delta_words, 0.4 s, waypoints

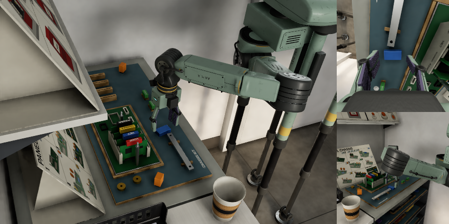R 53 875 981, 0 100 0, -82 0 -57, 69. Base. Camera 932, 5 64 76, 100 -8 0

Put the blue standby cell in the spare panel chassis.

R right 1 down 19 near 1
